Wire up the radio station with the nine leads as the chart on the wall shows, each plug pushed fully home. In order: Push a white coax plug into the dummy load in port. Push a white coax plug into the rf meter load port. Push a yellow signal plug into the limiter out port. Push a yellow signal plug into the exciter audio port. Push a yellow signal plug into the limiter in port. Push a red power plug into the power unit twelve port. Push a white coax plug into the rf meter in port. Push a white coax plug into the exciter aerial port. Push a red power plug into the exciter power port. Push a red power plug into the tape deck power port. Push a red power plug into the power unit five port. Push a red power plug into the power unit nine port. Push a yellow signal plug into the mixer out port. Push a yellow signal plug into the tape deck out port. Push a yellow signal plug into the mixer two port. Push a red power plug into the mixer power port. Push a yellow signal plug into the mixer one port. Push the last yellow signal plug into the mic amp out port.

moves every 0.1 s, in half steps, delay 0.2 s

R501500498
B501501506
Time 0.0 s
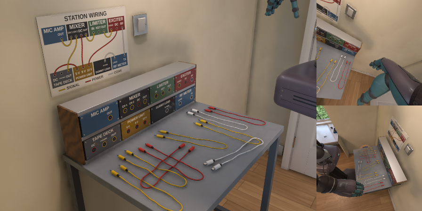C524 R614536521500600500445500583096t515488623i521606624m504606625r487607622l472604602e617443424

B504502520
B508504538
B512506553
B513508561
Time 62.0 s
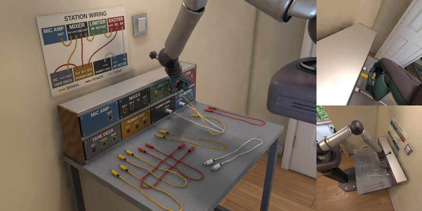C524 R517620541483597517569499572000t516539606i519553609m506546563r490543555l478542550e538500468

R479494509
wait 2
R490496505t505520486i505480485m500499501r500499501l500500501
R499498502t504511493i503489492m500501503r500499502l501498502
Rt502498499i500504498m500497507r500496506l501497505
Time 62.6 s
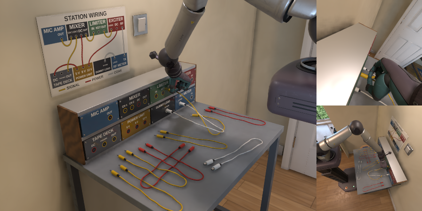C524 R517620541483597517569499572000t516539606i519553609m506546563r490543555l478542550e538500468

R499498502t502493500i499509499m500499510r500498509l501498508
Rt502492501i499509500
Rt501492502i499508501m500500505
Rt500497500i500502500r500500502
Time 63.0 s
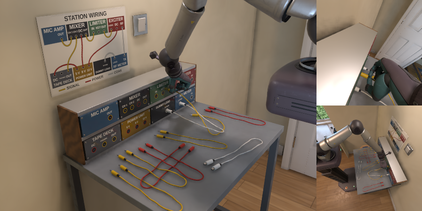C524 R516620542482597518568499573004t518534606i518561607m507544572r490540564l479539558e538499467

Rt499500500i500499500
R504500498t500501500e511500515
Rt500501500e528496532
Re540496545
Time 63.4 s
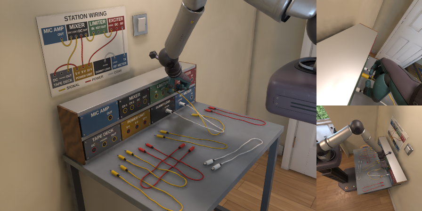C524 R517620542482597518568499573007t517531607i518562608m507543574r490540566l479539559e538499468

Re547498550
Re548502551
R504490498e547494543
R508474494e539480525
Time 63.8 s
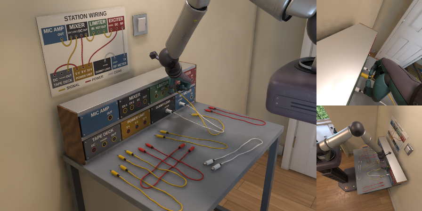C524 R517620542482597518569499573006t517532606i518562608m507543574r490540566l479539559e545498475

R525460490502498501500
R554458483503494503500
R584468485503486505500
R609486496505478507500
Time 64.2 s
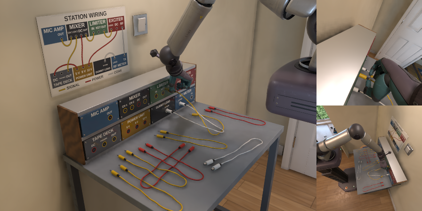C524 R520615540482597518568499574006t517532606i518562608m507543574r490540566l479539559e551493478

R623500507505474510500
R626510513505472510500e543478518
R622520512503472508500e590492555
R607540510505468510500e631516590
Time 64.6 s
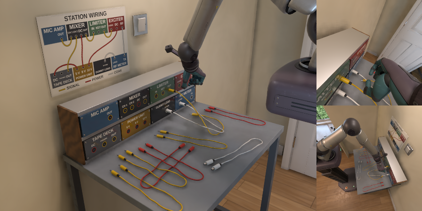C524 R535613541476595519559499581006t517532606i518562608m507543574r490540566l479539559e556485476

R590562511505464512500e652548606
R560586509505462515500
R533604504505464515500
R512614502505466515500
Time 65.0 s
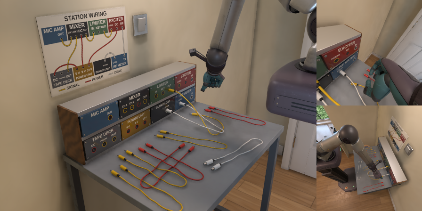C524 R554622543467593515542500591006t517532606i518562608m507543574r490540566l479539559e577491492

R503614500505470512500
R500596500504474511500
R498574499503480508500
R498544499
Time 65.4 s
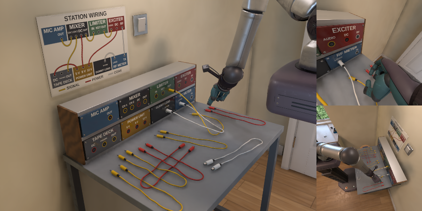C524 R555641543458590510525501597006t517532606i518562608m507543574r490540566l479539559e591510502

hold
hold
hold
hold
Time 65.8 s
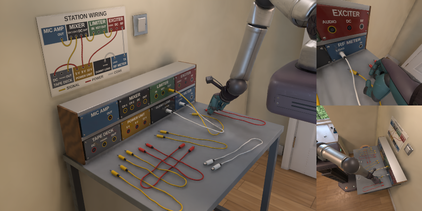C524 R555646543455589509520500598006t517532606i518562608m507543574r490540566l479539559e594517504

hold
hold
R500498497
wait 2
R495510503500508500500
R489522509500514500500
R482530511500514500500
R474530512500512500500
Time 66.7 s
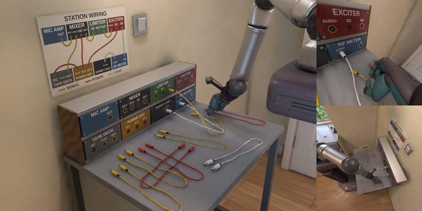C524 R554647544456589510522500598006t517532606i518562608m507543574r490540566l479539559e593518504

R470520511
R465512510
R465508510
R468506507
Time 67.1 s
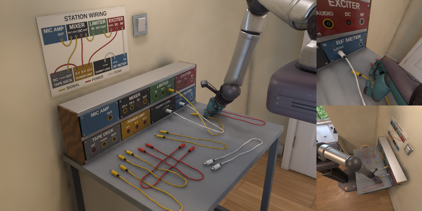C524 R550652546456589512528500596006t517532606i518562608m507543574r490540566l479539559e587522504

hold
R490502499
hold
R498502499t500504500i500495500
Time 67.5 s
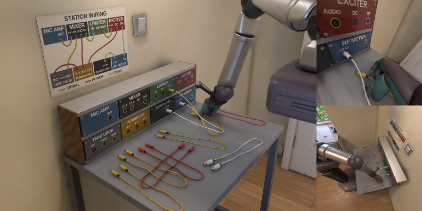C524 R545652547456589513528500596006t517532606i518562608m507543574r490540566l479539559e584523503

hold
hold
Rt500502500i501495500
hold
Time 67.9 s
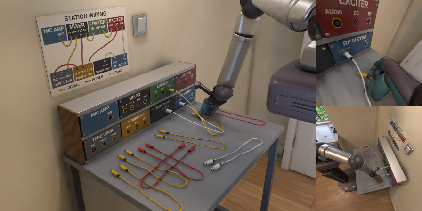C524 R545652547456589513528500596000t518536606i518558608m507543574r490540566l479539559e583523503

Rt500502500i501495500
Rt500501499i500497499
Rt501510494i502490493m500500497r500500498l500500498
Rt502518489i504483488r500500497
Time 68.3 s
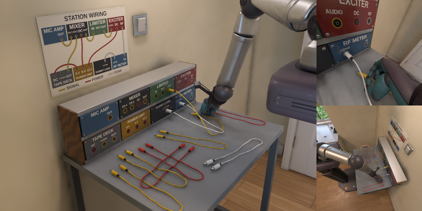C524 R545652547456589513528500596000t518536606i519554608m507543574r490540566l479539559e583523503

Rt502520487i504482487m500500497l501500497
Rt502518490i504484489m500500497r500500497
Rt502514492i503486491m500500497r500500497l501501498
Ri503487492m500500497l500500498
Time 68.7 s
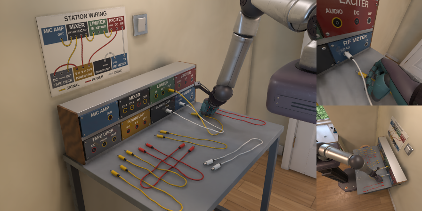C524 R545653547456589513528500596000t518538605i519553607m507543571r490540563l479539557e583524503

Rt502514491i503486491m500500497r500500497l500500498
Rt502517490i503484490m500500497l500500498
Rt503519488i504483488m500500497r500501497l500501498
Rt503520487i504482487m500500497l500501498
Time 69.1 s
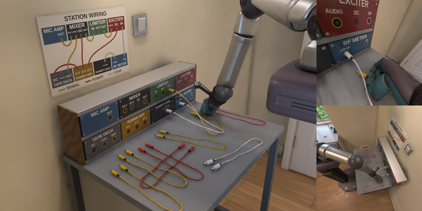C524 R545653547456589513528500596000t518538605i519552607m507543567r490540560l479540554e583524503

R512498495l500501498
R530496489m500501498r499501498
R549490486
R555478484t503518488i504483488m500501499l500501499
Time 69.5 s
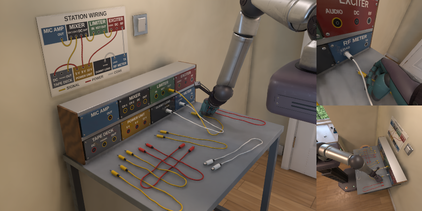C524 R546653547456589512528500596000t517539606i519552607m507544564r490541557l478541552e584523503

R547456485501502498500t502514491i503486491m500501499r500501499
R529432488500508497500t501510495i502490495m500501498l500501499
R514406493498518496500i502491495m500501499r500502499
R503384497497528495500i502490494
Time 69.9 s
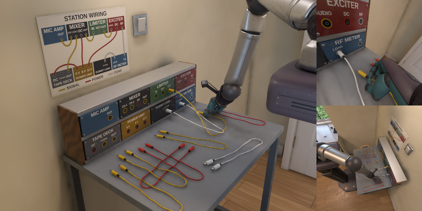C524 R554647545457589513530500595000t517539606i519552607m507545562r490542556l478542551e590517503

R497370497497536492500t502514492i503487492m500500501r500501500
R491366498497542492500t502516490i503486490e420370427
R470382501495544490500t503518488i504484488l500500501e404392418
R441410508495544490500t503520487i504482487e405432427
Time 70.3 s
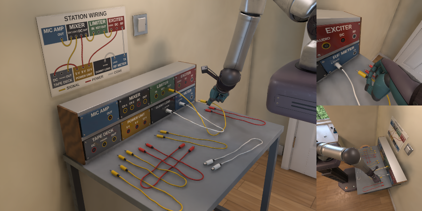C524 R555628545463591519546500589000t517538606i519551608m507545562r490543555l478542550e580497496

R413444513494542492500t504521485i505481485e409476446
R402480516495536493500e428514473
R409504520495526496500t503520486i504482486e447538494
R431522523t502517489i503485489l501500500
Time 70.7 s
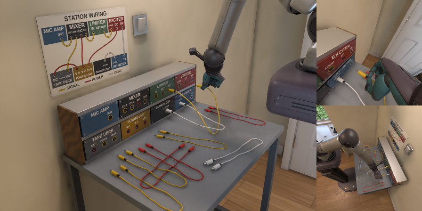C524 R546616547472593524564499577000t517539606i519551608m507545562r490543556l478542551e567489486

R456524521t503519488i504483488
R477516512t503520486i504482486
Rt503517489i504484489
Rt502513492i503488492m500500499r500500499l500500499
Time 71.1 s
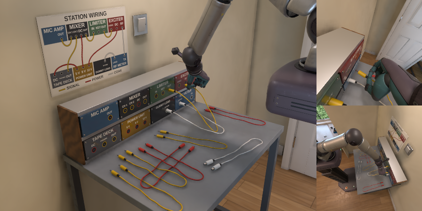C524 R535619550476594525570500571000t517539606i519551608m507545562r490543556l478542551e562496487

Rt501510494i502490494
hold
Rm500500501
R502500501502494501500
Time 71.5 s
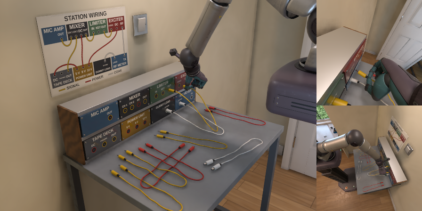C524 R534620551476594525570500571000t517538607i519551608m507545562r490543555l478542550e562496487

R504500501503486505500
R506500502506478508500
R507500501508472509500
R506502500505472510500
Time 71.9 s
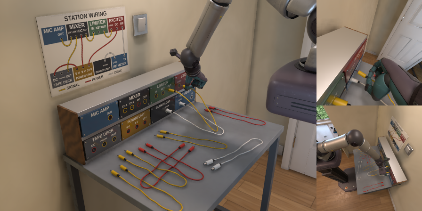C524 R534620551473593525567500574000t517538607i519551608m507545563r490543555l478542550e562496487

R504502498503476508500
R503502497503484505500
R503500497
hold
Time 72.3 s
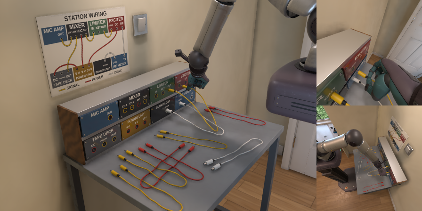C524 R534620551465591523555500584000t517538607i519551608m507545563r490543555l478542550e564495488

hold
hold
R500498503498500499500
R499496504497500497500
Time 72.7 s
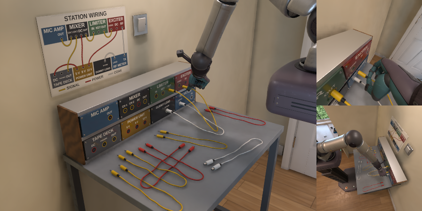C524 R534620551464590523554500584000t517538607i519551608m507545563r490543555l478542550e565495488

R495496506
R493496505
R493498505
R495498506
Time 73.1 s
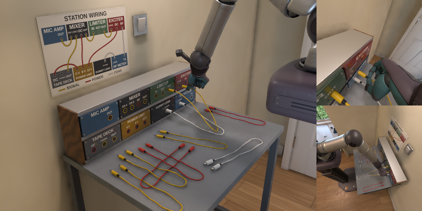C524 R533620552465591522554501584000t517538607i519551608m507545563r490543555l478542550e564495488

R495498509
R494498510
hold
hold
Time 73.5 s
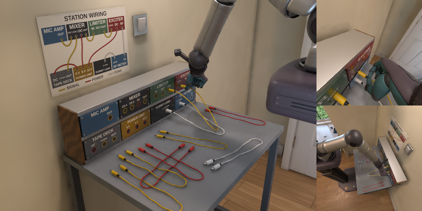C524 R532620553465591522554501584000t517538607i519551608m507545563r490543555l478542550e563495488

Rt502513492i503488492r500500501l501499501
Rt502515491i503486490
Rt503517489i504485489
Rt503519487i504483487
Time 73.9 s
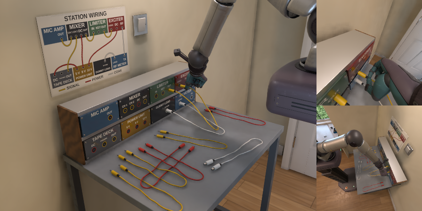C524 R532620554465591522554501584000t517538607i519551608m507545563r490543556l478542551e563496488

R496498502t504523484i505480484
R492496503i505480483
R488496505
R485494505
